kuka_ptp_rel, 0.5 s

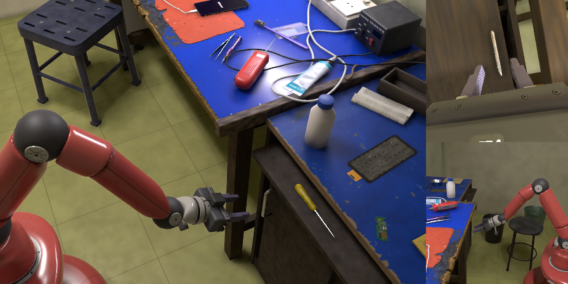R joints 88 30 -1 118 139 34 -156, 147 -617 521, 37 -80 -47, 91 42 0, 51. Torso joints 151. Camera -529 -530 1524, 67 -2 -74, -3 -100 0

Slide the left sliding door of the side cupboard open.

PTP_REL {A1 -5.16, A2 7.75, A3 -3.40, A4 -10.89, A5 -0.70, A6 -2.31, A7 4.78}
GRIP(32.6)
